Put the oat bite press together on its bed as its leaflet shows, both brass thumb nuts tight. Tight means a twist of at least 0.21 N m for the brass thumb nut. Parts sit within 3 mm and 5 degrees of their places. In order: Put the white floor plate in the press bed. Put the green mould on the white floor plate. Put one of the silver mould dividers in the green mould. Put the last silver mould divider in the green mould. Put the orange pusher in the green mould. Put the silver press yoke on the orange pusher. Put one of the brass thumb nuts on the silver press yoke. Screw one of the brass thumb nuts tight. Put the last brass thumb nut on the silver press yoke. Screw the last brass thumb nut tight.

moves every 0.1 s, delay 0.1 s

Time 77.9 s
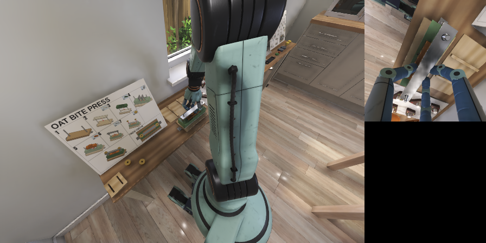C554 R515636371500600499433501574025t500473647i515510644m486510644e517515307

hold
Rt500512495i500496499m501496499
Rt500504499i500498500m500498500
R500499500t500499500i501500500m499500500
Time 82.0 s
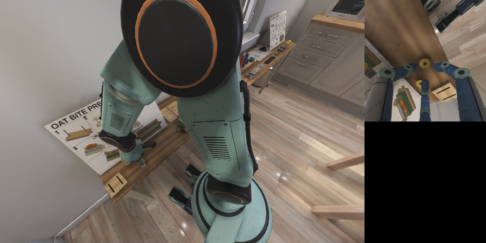C554 R449646300499600499471499404040t500472647i524514646m476514647e501514288

R502516501
R502515500
R502514500
R500512500
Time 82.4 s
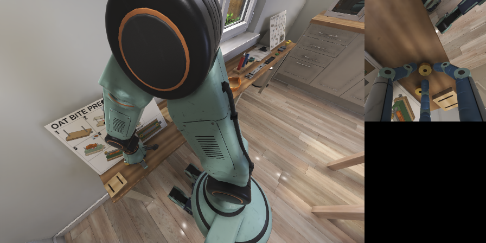C554 R450653300500600499471499404040t500472647i524514646m476514647e496517290

R500507500
hold
hold
R500500500
Rt500507500i495497500m505497500
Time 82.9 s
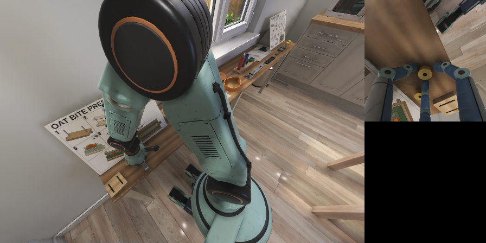C554 R450655300499600499471499404040t500472647i524514646m476514647e495517290

Rt500513500i490494500m511494500
Ri490494500
Rt500503499i497498499m504498499
Rt500507496i491495495m509495495
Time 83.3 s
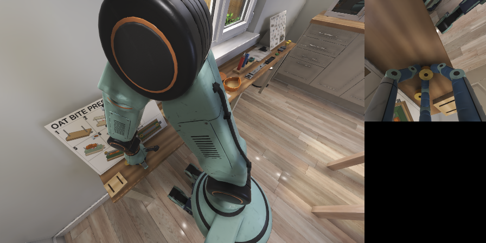C554 R450655300499600499471499404025t500481648i519511647m482510648e495517290

Rt500512493i485492491m515491490
Rt500513493i484491491m516491490
Rm515491492
Rt500511495m515492492
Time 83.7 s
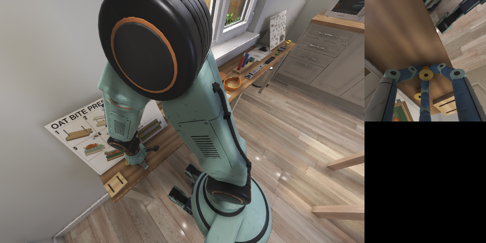C554 R450655300499600499471499404023t500482646i518510646m483509646e495517290

hold
hold
R500487500
R501472502
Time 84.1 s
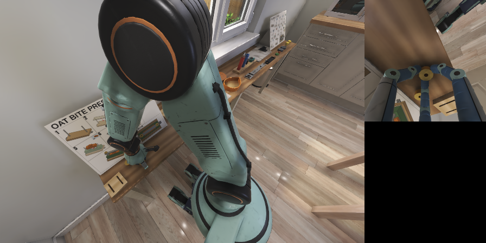C554 R451653300500600499471499404023t500482646i518510646m483509646e497516290

R506460506500501500500
R511454512
R518455520
R525461527500501499500
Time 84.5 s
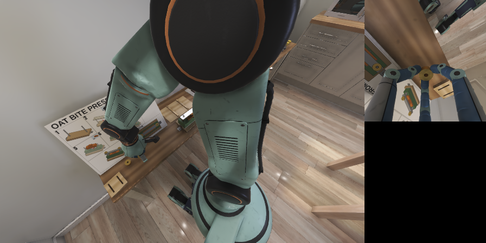C554 R455634305499600499470499405023t500482646i518510646m483509646e514510285

R530471533500502499500i485490492m516493493
R533478537500502499500
R536485539500502499500
R537490540501502499500
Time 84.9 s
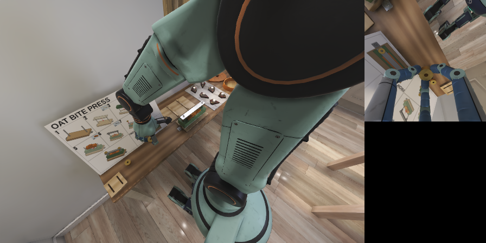C554 R469623320499600498467498405023t500482646i518510646m483509646e524507279

R537495541
R537498541501501499500
R538500542501502499500
R538501542
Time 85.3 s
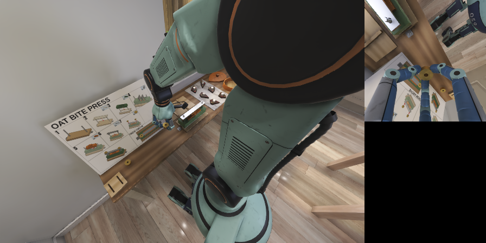C554 R485622338498600498465498406023t500482646i518510646m483510646e522507279

R538502541501501499500
R536503539501501499500
R529507531
R519509521501501498500
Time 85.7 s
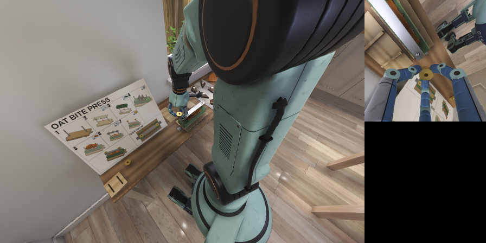C554 R499623354498600498464498407023t500482646i518510646m483510646e518509287

R510507510
hold
R501500501
Ri484492492m515492492
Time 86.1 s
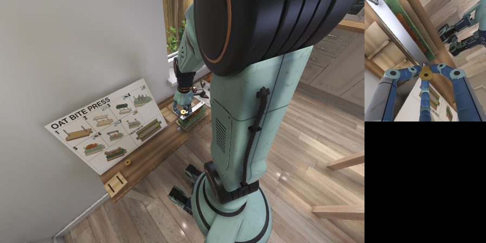C554 R502625356499600499463499407023t500482646i518510646m483510646e518509289

hold
hold
R500501500
R500504500
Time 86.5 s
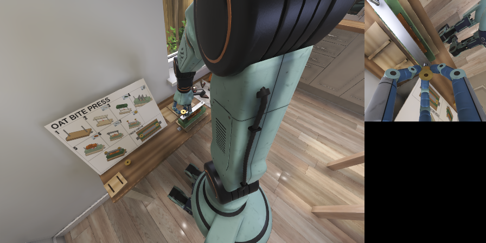C554 R502625357499600499463499407023t500482646i518510646m483509646e518509290

R500505500
R500505501
R500506501
R500506500
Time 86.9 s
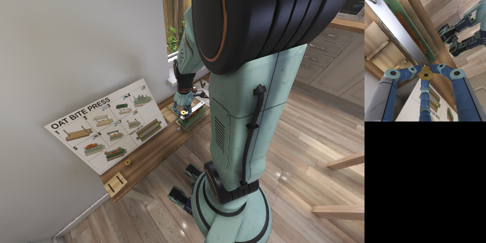C554 R502628357499600499463499407023t500482646i518510646m483509646e517510291

R500505500
R500505500
R500505500
R500505500
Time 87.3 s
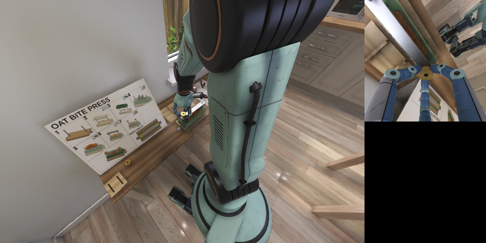C554 R502630357499600499463499407023t500482646i518510646m483509646e517510293

R500503500
R500499500i484491491m516494492
hold
R500500500
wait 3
R500500500500514500500
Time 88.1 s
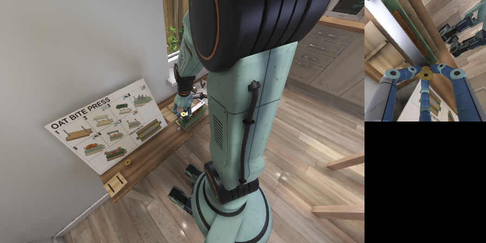C554 R502630357499600499463499407023t500482646i518510646m483509646e517511293

R500500500500529500500
R501500500500541500500
R501500500500548500500
R501500499500551500500t500509496i485493492m513492493
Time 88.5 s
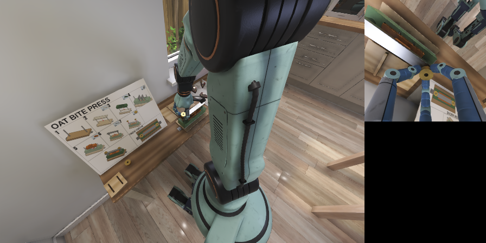C554 R502630357499600499424499434023t500482646i519509646m484511646e517510293

R501500499500552500500t500511495i483492491m514491492
R501500499499553500500
R501500499499553500500i483493491
R501500499500552500500
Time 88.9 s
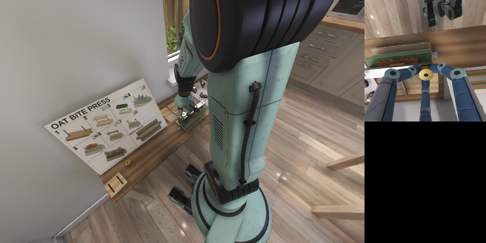C554 R503630357499600499400500508023t500482646i518509646m484510646e517510293

R500500499500552500500
R500500499500552500500
R500500499500552500500
R500500499500553500500
